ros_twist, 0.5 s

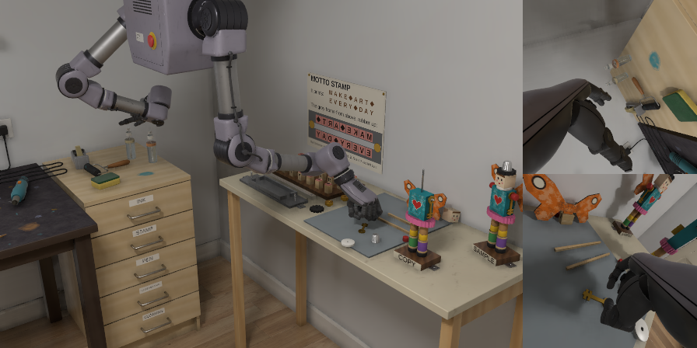R 392 -397 836, -1 0 -100, 43 -90 0, 7, tips 15 31 109, 22 62 110, 5 44 74, -11 40 66, -27 38 59. L 23 484 1012, -69 59 -42, -71 -66 24, 96, tips 15 12 123, 26 -105 124, 5 -106 125, -16 -106 122, -40 -102 103. Base. Camera -762 -1586 1643, 51 78 -37, 83 -56 -3

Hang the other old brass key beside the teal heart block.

right_twist: {linear: {x: -0.001, y: -0.001, z: -0.059}, angular: {x: 0.00, y: -0.01, z: -0.05}}
right_gripper: {position: 0.007}
right_thumb: {thumb_x: 0.000, thumb_y: 0.000, thumb_z: 0.000}
right_index: {index_x: 0.000, index_y: 0.000, index_z: 0.000}
right_middle: {middle_x: 0.000, middle_y: 0.000, middle_z: 0.000}
right_ring: {ring_x: 0.000, ring_y: 0.000, ring_z: 0.000}
right_little: {little_x: 0.000, little_y: 0.000, little_z: 0.000}
left_twist: {linear: {x: 0.000, y: 0.000, z: 0.000}, angular: {x: 0.00, y: 0.00, z: 0.00}}
left_gripper: {position: 0.096}
left_thumb: {thumb_x: 0.000, thumb_y: 0.000, thumb_z: 0.000}
left_index: {index_x: 0.000, index_y: 0.000, index_z: 0.000}
left_middle: {middle_x: 0.000, middle_y: 0.000, middle_z: 0.000}
left_ring: {ring_x: 0.000, ring_y: 0.000, ring_z: 0.000}
left_little: {little_x: 0.000, little_y: 0.000, little_z: 0.000}
cmd_vel: {linear: {x: 0.000, y: 0.000}, angular: {z: 0.000}}
